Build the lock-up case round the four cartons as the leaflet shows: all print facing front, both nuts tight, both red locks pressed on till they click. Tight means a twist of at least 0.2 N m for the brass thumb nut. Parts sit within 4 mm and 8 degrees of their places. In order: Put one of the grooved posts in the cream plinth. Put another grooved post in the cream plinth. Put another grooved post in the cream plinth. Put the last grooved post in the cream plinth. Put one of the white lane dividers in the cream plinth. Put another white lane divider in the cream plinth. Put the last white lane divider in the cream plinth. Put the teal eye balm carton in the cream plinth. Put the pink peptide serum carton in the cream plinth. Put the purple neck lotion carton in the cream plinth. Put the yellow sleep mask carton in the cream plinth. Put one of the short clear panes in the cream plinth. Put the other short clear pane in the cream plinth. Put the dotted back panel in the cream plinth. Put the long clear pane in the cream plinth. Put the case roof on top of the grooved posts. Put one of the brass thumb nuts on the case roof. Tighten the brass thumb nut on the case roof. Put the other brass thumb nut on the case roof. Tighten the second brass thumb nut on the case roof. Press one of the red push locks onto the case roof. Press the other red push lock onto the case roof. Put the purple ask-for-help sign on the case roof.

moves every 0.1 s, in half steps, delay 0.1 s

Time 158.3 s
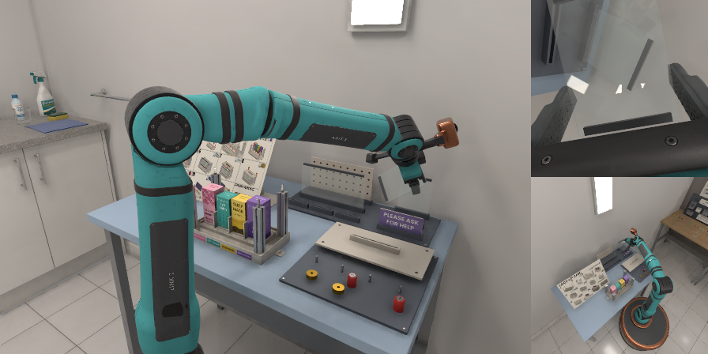C522 R605597493543566562480440578095

R504510504488462449500
R506510506488464449500
R506512504488464447500
R506510506488466447500
R506510504486468447500
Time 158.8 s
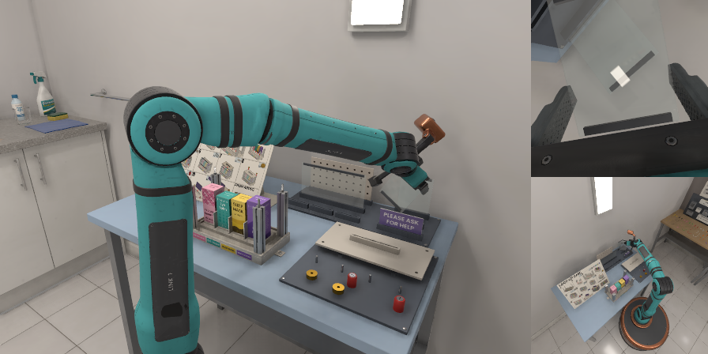C522 R607600495548555569441463571095

R504512504486472449500
R504510504487476453500
R502510502489480459500
R502506502492484469500
R500506500495490480500
